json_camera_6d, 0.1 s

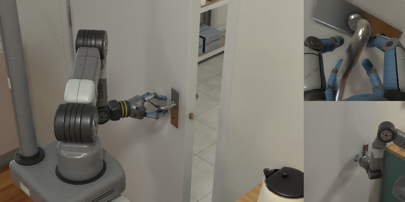R 35 12 1786, 93 -11 35, -19 67 72, 45, tips 0 -31 123, 28 0 122, 0 28 122, -29 0 122. Camera 1950, 0 -85 -52
{"arm": {"position": [0.035, 0.012, 1.786], "rotation": [0.312, 0.737, -0.600, -0.193, 0.667, 0.719], "gripper": 0.045, "thumb": [0.000, -0.031, 0.123], "index": [0.028, 0.000, 0.122], "middle": [0.000, 0.028, 0.122], "ring": [-0.029, 0.000, 0.122]}}

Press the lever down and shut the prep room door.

{"arm": {"position": [0.037, 0.021, 1.788], "rotation": [0.335, 0.614, -0.715, -0.098, 0.777, 0.621], "gripper": 0.054, "thumb": [0.000, -0.034, 0.123], "index": [0.034, 0.000, 0.124], "middle": [0.000, 0.034, 0.124], "ring": [-0.036, 0.000, 0.124]}}
